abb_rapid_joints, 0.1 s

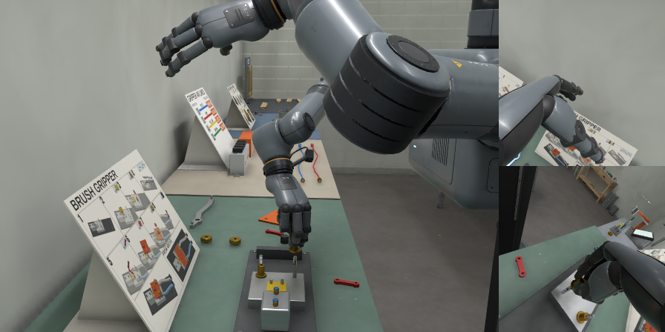R joints 46 79 -62 138 102 -52 -49, 354 -108 118, -1 0 -100, -29 96 1, 5, tips 16 37 123, 24 58 124, 6 59 124, -14 43 56. L joints 77 57 -33 119 -127 89 -54, 540 3 500, 49 -68 -55, -80 -60 4, 96, tips 17 13 122, 29 -106 123, 6 -107 125, -18 -107 121. Torso joints 683. Base. Camera 444 855 505, 1 -97 -23, -100 -1 0
T_ROB_R: MoveAbsJ [45.7,79.1,-61.9,137.8,102.1,-52.5,-49.1], vmax, fine, tool0;
T_ROB_R: g_MoveTo 5.3;
T_ROB_R: Set_thumb [16.4,36.5,123.1];
T_ROB_R: Set_index [24.5,57.9,124.5];
T_ROB_R: Set_middle [5.6,58.9,124.2];
T_ROB_R: Set_ring [-13.6,43.0,56.3];
T_ROB_L: MoveAbsJ [76.7,57.2,-33.2,118.6,-126.9,88.8,-54.3], vmax, fine, tool0;
T_ROB_L: g_MoveTo 96.0;
T_ROB_L: Set_thumb [16.8,12.6,122.0];
T_ROB_L: Set_index [29.1,-106.0,123.5];
T_ROB_L: Set_middle [5.6,-106.9,124.6];
T_ROB_L: Set_ring [-18.0,-107.0,121.0];
Set_torso [683.3];
Set_base [0.0,0.0,0.0];

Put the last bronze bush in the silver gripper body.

T_ROB_R: MoveAbsJ [45.6,78.7,-62.3,137.7,101.2,-52.4,-49.0], vmax, fine, tool0;
T_ROB_R: g_MoveTo 0.0;
T_ROB_R: Set_thumb [17.4,48.2,119.1];
T_ROB_R: Set_index [24.5,51.9,122.5];
T_ROB_R: Set_middle [5.6,52.9,121.4];
T_ROB_R: Set_ring [-13.5,43.0,56.2];
Set_base [-0.2,0.0,0.0];
